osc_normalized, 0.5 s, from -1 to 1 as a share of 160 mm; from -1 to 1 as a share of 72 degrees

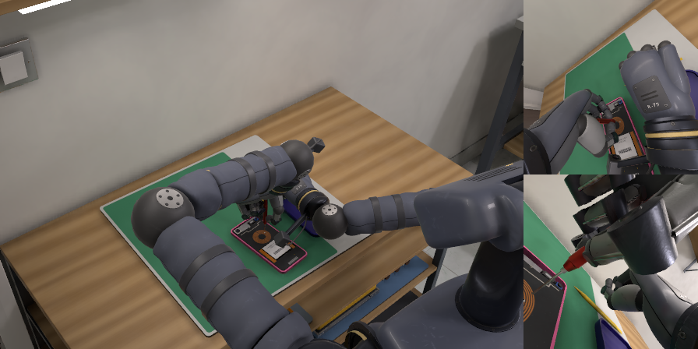R 688 13 835, 77 -5 -64, 62 31 72, 0, tips 35 65 102, 21 42 64, 5 40 64, -10 38 59, -22 38 55. L 557 86 850, -18 -6 -98, -85 -49 19, 0, tips 17 -36 107, 19 -57 108, 6 -45 63, -11 -43 56, -22 -42 51. Base. Camera -283 470 1796, 69 -31 -66, -39 -92 2

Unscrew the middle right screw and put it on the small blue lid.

[0.000, 0.000, 0.000, 0.000, 0.000, 0.000, 1.00, 0.000, 0.000, 0.000, 0.000, 0.000, 0.000, 0.000, 0.000, 0.000, 0.000, 0.000, 0.000, 0.000, 0.000, 0.000, 0.010, 0.008, 0.000, 0.003, 0.002, -0.741, 1.00, 0.007, -0.012, -0.005, 0.002, 0.012, -0.005, 0.000, 0.000, 0.000, 0.000, 0.000, 0.000, 0.000, 0.000, 0.000, 0.000, 0.000, 0.000]
